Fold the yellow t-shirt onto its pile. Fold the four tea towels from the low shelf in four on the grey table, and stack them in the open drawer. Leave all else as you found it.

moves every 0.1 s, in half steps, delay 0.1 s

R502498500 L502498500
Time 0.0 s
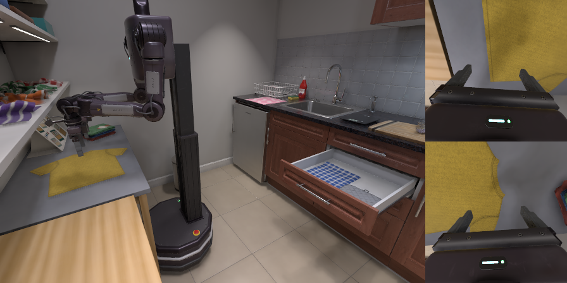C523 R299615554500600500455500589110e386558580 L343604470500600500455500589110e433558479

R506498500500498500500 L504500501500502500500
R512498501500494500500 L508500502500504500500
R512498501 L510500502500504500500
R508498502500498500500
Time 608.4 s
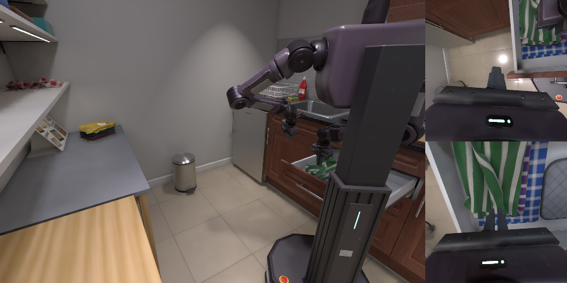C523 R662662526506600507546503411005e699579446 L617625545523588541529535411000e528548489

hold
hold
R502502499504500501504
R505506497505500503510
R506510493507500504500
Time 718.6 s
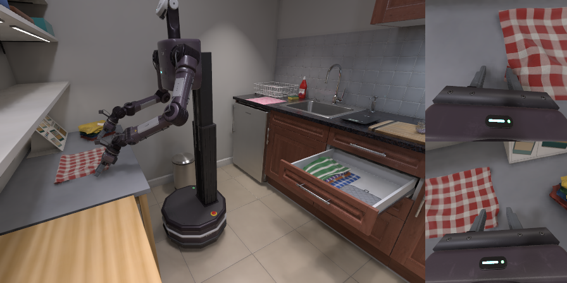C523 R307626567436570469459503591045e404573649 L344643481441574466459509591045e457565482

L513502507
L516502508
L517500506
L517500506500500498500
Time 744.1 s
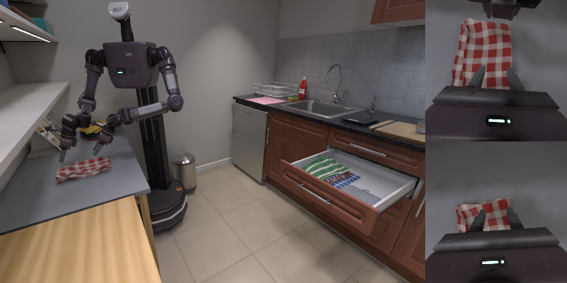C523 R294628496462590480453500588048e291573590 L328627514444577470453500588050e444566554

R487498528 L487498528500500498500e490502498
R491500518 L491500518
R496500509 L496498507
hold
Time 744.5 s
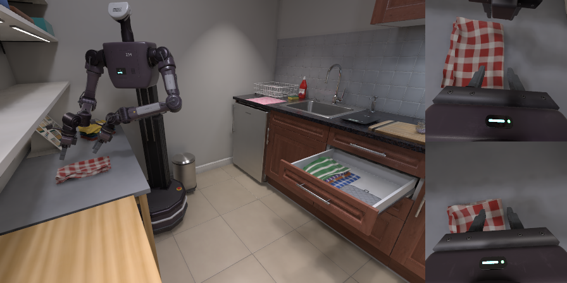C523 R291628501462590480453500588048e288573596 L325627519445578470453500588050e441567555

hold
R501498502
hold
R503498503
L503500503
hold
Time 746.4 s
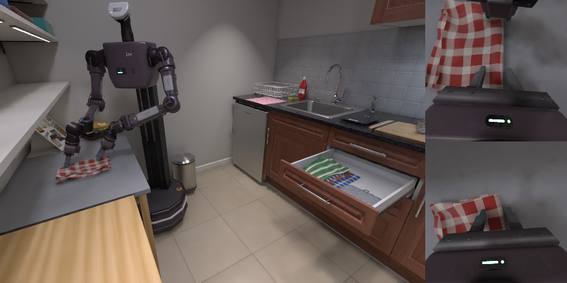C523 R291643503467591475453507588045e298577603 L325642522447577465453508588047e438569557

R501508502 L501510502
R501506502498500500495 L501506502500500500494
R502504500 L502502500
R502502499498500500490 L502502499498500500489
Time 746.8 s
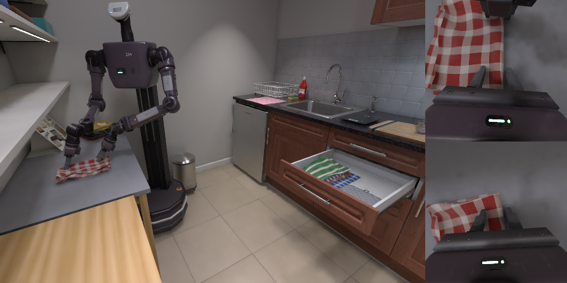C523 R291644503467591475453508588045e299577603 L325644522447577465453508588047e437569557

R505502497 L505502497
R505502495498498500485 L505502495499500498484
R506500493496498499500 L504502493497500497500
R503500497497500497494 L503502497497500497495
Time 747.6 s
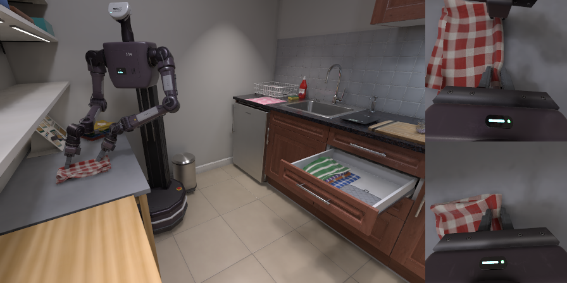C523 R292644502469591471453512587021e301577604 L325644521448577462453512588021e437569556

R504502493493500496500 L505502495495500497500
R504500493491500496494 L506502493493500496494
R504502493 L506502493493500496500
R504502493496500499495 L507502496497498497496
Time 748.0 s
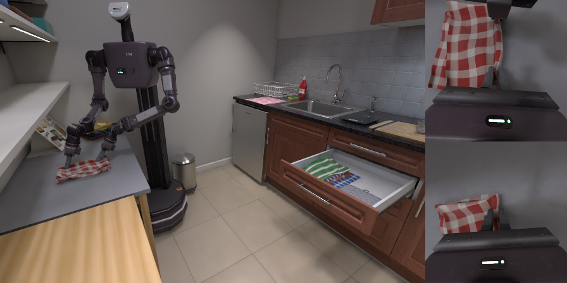C523 R292644501472590467454517587013e303578606 L326644520450576459454517587011e436569556

L508504494499498498500
R504504491498500500494 L507506496
R504504491498500500494 L510504494
R504504493498500500495 L510506492
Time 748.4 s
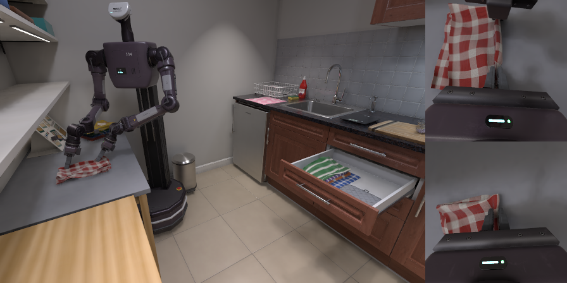C523 R293644500472590466454518587010e304578605 L326644519451576457454519587006e436569555

R504504493498498500495
R503504495498498500495
hold
hold
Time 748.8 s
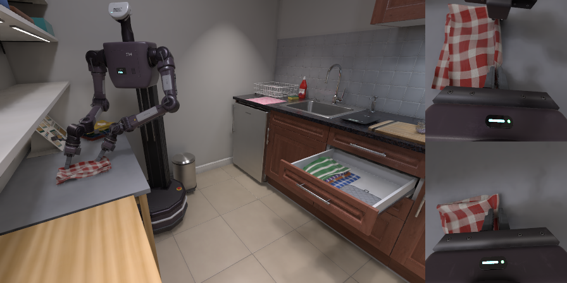C523 R293644500472590466453518587011e304578605 L326644519450576457454519587006e436569555

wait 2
R504494493 L508496494
R504482491 L510484492
R504468491 L508470492500500498495e514492487
R505460495 L506460493e514490487
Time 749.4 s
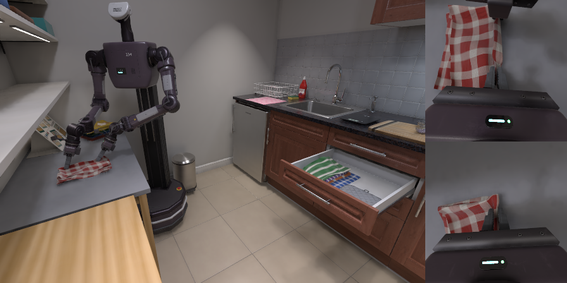C523 R294643498473590465453519586010e304578605 L327642517451576457453519586005e437568555

R507458496498502501500 L508458494498500500500e517490492
R510458492496502501500 L510458494496500501500
R513460491495500503500 L513460491496500501500
R515460491495500503500 L517462490496500499500
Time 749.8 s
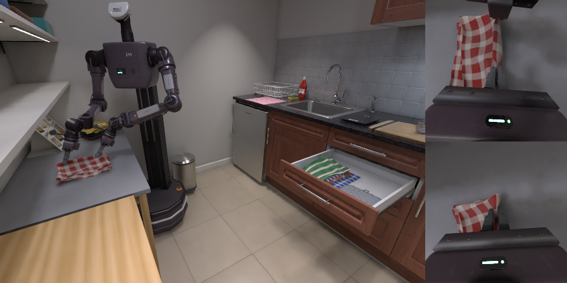C523 R295634496472589464454520586010e301578604 L329633516451576456454520586003e441566553

R518462492496502501500 L521462491496500499500
R522464495494502500500 L523464491494500499500
R517470496 L518472494
R513480497498500501500 L513480497
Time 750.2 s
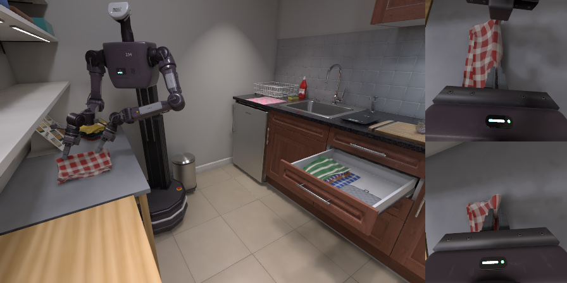C523 R299626494471587461454523586010e297577602 L333625513452575454454523586003e447564552

R506490500
L501496502
L500498502
hold
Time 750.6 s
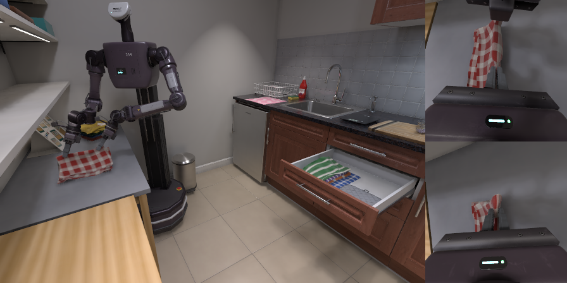C523 R301623494470587460454524586010e295576600 L334623513452575454454524586003e448563552

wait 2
L502500500498500500510
L502504500498500500521
L500506500
L500508500500500500529
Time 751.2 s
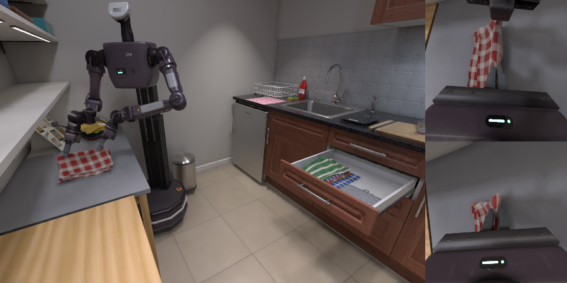C523 R301623494470587460454524586010e296576601 L335623512452574453454524585005e448563552

L502512499
L503516497500500500505
L503516497
L503514497
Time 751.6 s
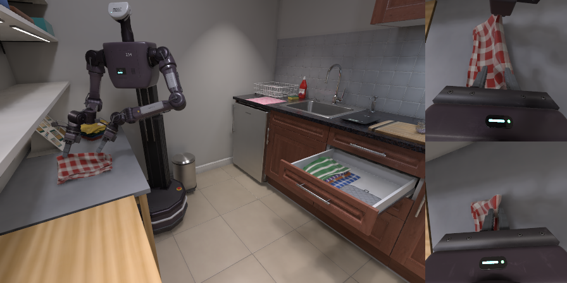C523 R301623494470587460454524586010e296576601 L335626512452574453454524585038e448564552

L503512497
L500510498
hold
hold
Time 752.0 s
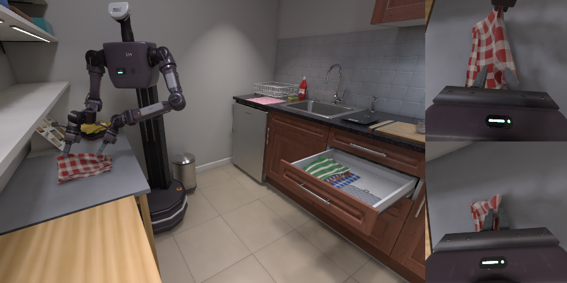C523 R301623494470587460454524586010e296576601 L335629511452574453454524585038e447564552

hold
R499504504 L503498505501500502500
R498510508 L502498509501500502503
R495516513502500499500 L503498513501500502500
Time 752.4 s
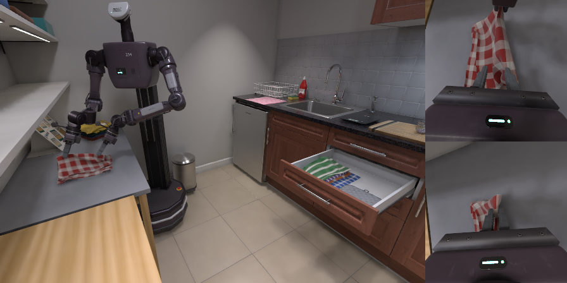C523 R300624494470587460454524586010e296576601 L335629511452574454454523586038e447564552

R492520515505500497500 L502496517503500503504
R494524515 L502496517503500503500e506498500
R495524513502498499500 L500498516503502503500
R493524513504498499500 L500498515503500503500
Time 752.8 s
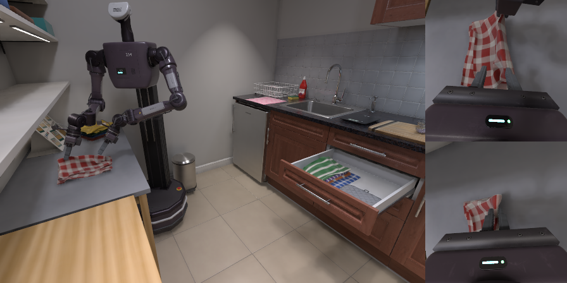C523 R299629497471588462454522586010e298577604 L335629514450574456454520586042e449564553

R495524513505498497500 L500498515505500505503
R495526511 L500500516
R496526509502500499500 L500502516503500503500
R496524509502500499500 L500504515505500503500
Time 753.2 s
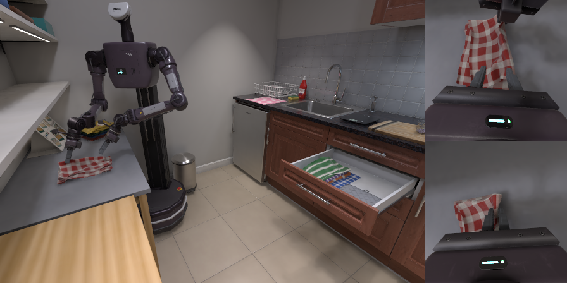C523 R297635499473589464453521586010e302578606 L335629517448574458454517587045e450564554

R496524509502500499500 L501506513506500501504
R496524507502500499500 L499510514506500501500
R497524505502500499500 L499510512503500503500
R499518506 L500506508503500503500
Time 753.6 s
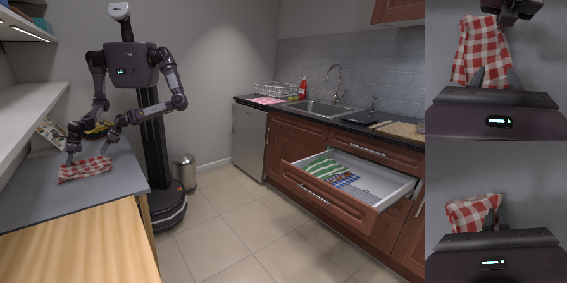C523 R296641500474591466454519586010e304578607 L334631520446575461453512588049e450565555

R499510504 L500504506
R499506504
hold
L500498502
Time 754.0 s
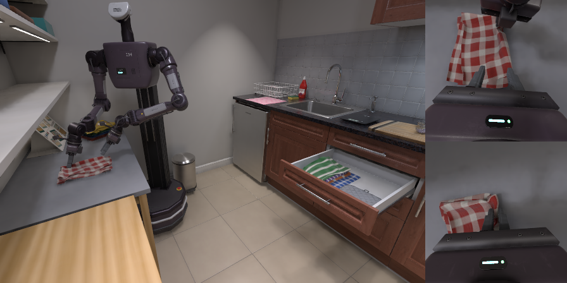C523 R296643501475591466454519586010e306578607 L335632521446575462453510588049e450565556

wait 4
L500498502
hold
hold
L502506492502500500500
L504512483503500503500
L506514477505500503500
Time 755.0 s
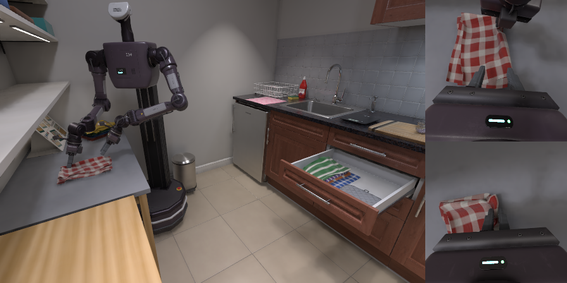C523 R296643501475591466454519586010e306578607 L334632520446575462453510588049e450565556

L507518473507500504500
L507520471507500504500
L507518473507500504500
L506514475507500504500
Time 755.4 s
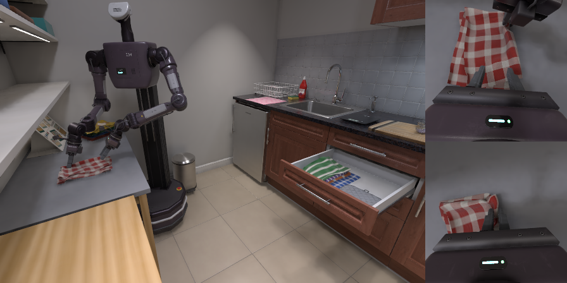C523 R296643501475591466454519586010e306578607 L336636514443575466453504588049e449565555

L504512483
L504512491502500500500
L502514499
L502512500
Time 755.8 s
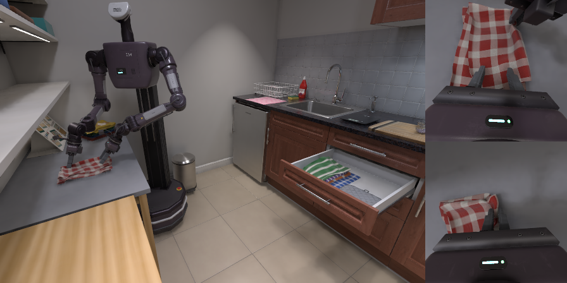C523 R296643501475591466454519586010e306578607 L337640510442575469453500588049e448565554

L502512500
L500512500
L502510500
L505504497
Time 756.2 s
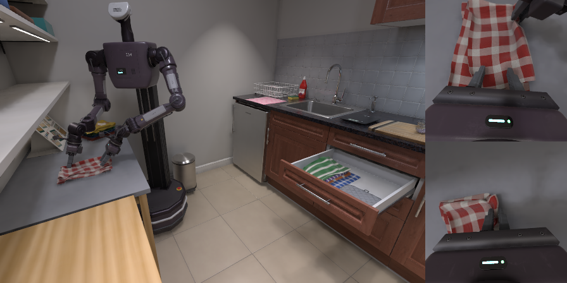C523 R296643501475591466454519586010e306578607 L337643509442575469453500588049e447566555

L506500493
L509500490e501492490
L509500488
L509500488
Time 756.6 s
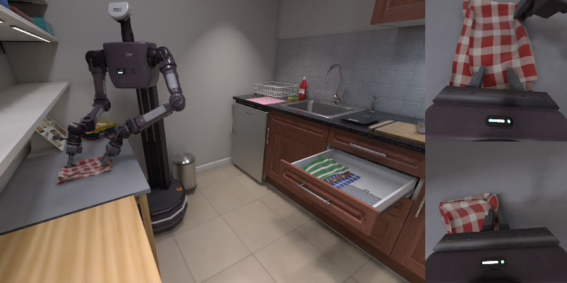C523 R296643501475591466454519586010e306578607 L338643508442575469453500588049e447565554

L511500488
L511500488
L509500490
L509500490
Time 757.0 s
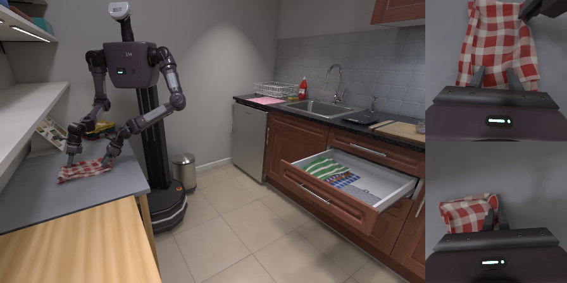C523 R296643501475591466454519586010e306578607 L340643505442575469453500588049e448564553

L509500490
L506500491
L505500495500500500503
L502494499500500500503
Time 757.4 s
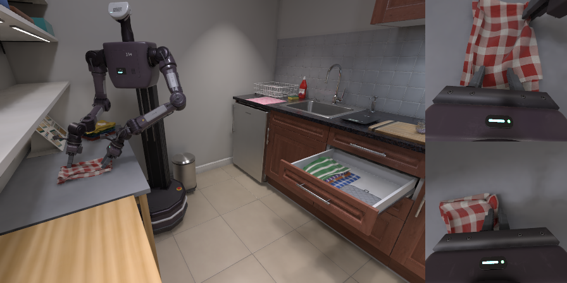C523 R296643501475591466454519586010e306578607 L341643503442575469453500588049e448564552

L502488500500500500504
L500478502
L497472503500500500504
L497476505498500500500
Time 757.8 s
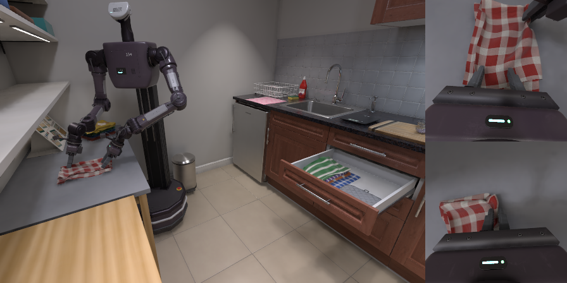C523 R296643501475591466454519587010e306578607 L342641502442575469453500588052e449563552

L496484507498500500505
L495488511498500500500
L492490515498500500500
L491492520
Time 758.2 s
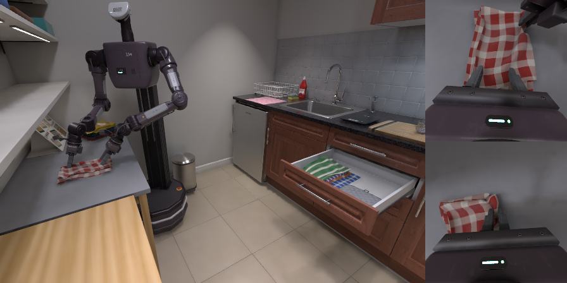C523 R296643501475591466454519586010e306578607 L341637504442575468453501588057e451563552

L487492526498500500503
L485494527497500497500
L482494531
L481494534498500500500
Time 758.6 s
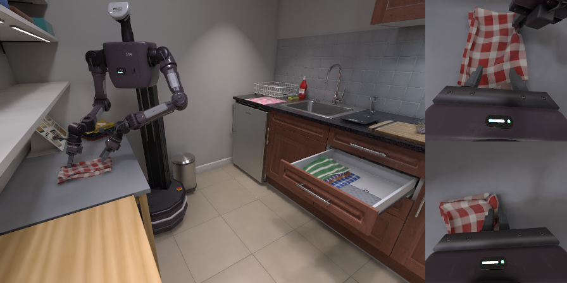C523 R296643501475591466454519586010e306578607 L338635508443575467453503588060e450564553

L480496536498500500503
L480496536498500500500
L481498534498500500500
L485498527498500500500e490504498
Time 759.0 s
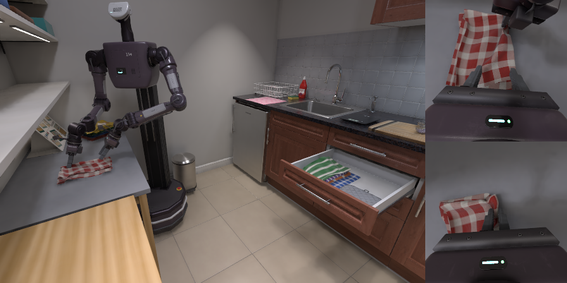C523 R296643501475591466454519586010e306578607 L334635516444575466453504588063e448566555

L491498518
L496498509
L499500506
hold
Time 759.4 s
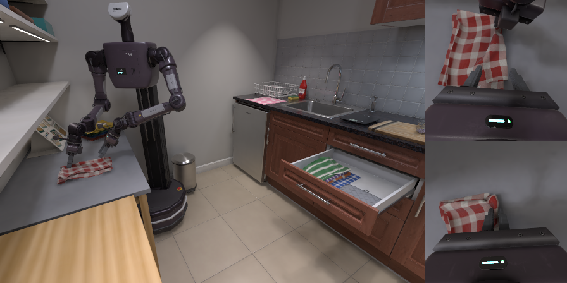C523 R296643501475591466454519586010e306578607 L331635520444575466453505588063e447566555

hold
L494510500500500500503
L487520501500500500505
L485522502
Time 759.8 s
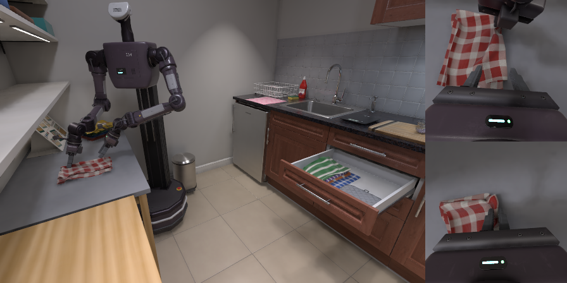C523 R296643501475591466454519586010e306578607 L331636520444575466453505588063e446567556

L487522503
L493518502
L498512501
L500510502
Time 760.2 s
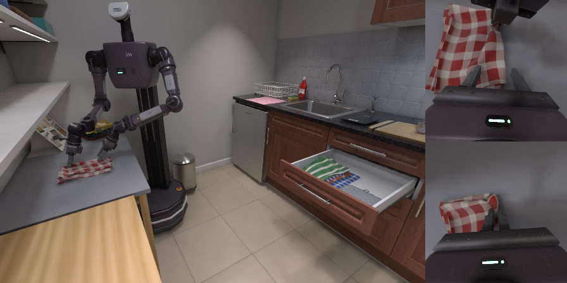C523 R296643501475591466454519586010e306578607 L328641520444575466453505588068e442568556

L501512502
L501512502
L502508500498500500494
L502504499
